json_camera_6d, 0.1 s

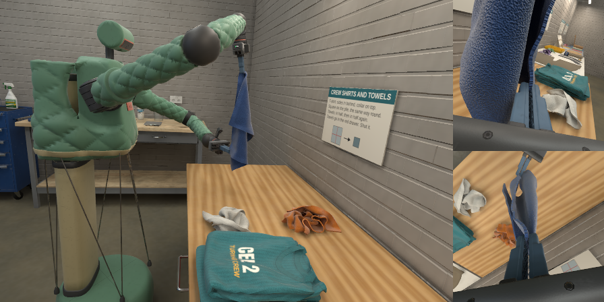R 75 -386 1305, 12 95 28, 25 -30 92, 4. L 13 -2 1433, 55 28 -79, -83 8 -55, 2. Base. Camera 1387, 7 -97 -24
{"right": {"position": [0.075, -0.386, 1.305], "rotation": [-0.960, 0.043, 0.276, 0.251, -0.299, 0.921], "gripper": 0.004}, "left": {"position": [0.013, -0.002, 1.433], "rotation": [0.089, -0.957, -0.276, -0.829, 0.082, -0.553], "gripper": 0.002}, "base": [0.000, 0.000, 0.000]}

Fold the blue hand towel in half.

{"right": {"position": [0.068, -0.381, 1.296], "rotation": [-0.947, -0.003, 0.320, 0.305, -0.306, 0.902], "gripper": 0.006}, "left": {"position": [0.004, -0.009, 1.451], "rotation": [0.090, -0.953, -0.289, -0.902, 0.045, -0.430], "gripper": 0.000}, "base": [0.000, 0.000, 0.000]}
